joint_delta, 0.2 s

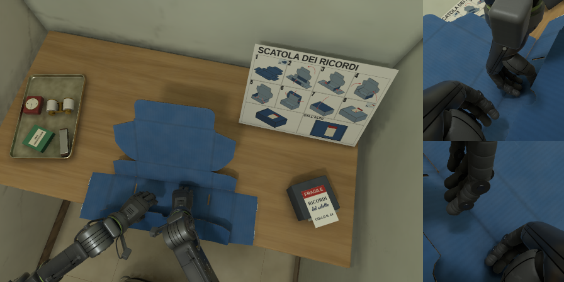R joints 42 24 -51 88 28 -63 28, 590 -74 796, 5 2 -100, 94 34 6, 25, tips 13 22 104, 18 59 105, 4 59 106, -10 60 102, -23 61 92. L joints 25 12 -37 105 11 -70 19, 538 10 837, 20 -9 -98, -89 40 -22, 46, tips 14 -9 105, 18 -67 105, 3 -67 105, -11 -68 102, -23 -70 92. Torso joints 681. Base. Camera 495 -219 1769, 32 10 -94, 27 -96 -1

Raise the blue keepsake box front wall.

R493500498495494511501512t501487502i500500500m500500500r500500500l500500500 L471512495572482486509484t494483498i500500500m500500500r500499500 T499 B500500500
